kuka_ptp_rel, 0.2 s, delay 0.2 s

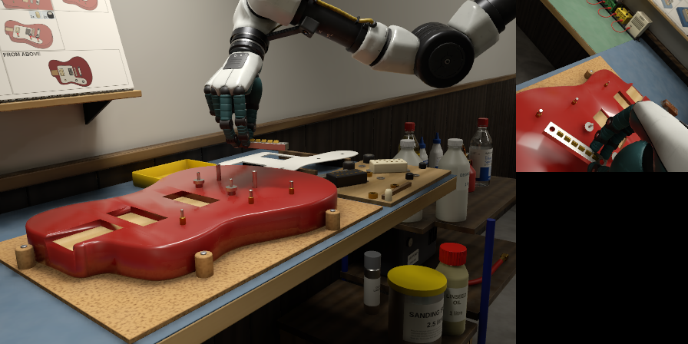R joints 43 18 72 45 -94 -50, 590 -285 125, -1 1 -100, 61 79 0, 9, tips 15 34 124, 23 58 125, 6 58 125, -10 43 56, -22 41 51. Torso joints 442. Base. Camera 736 479 258, -21 -95 -24, -97 22 -4

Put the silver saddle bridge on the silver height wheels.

PTP_REL {A1 3.76, A2 -1.87, A3 -8.05, A4 -3.90, A5 5.67, A6 1.95}
GRIP(0.0)
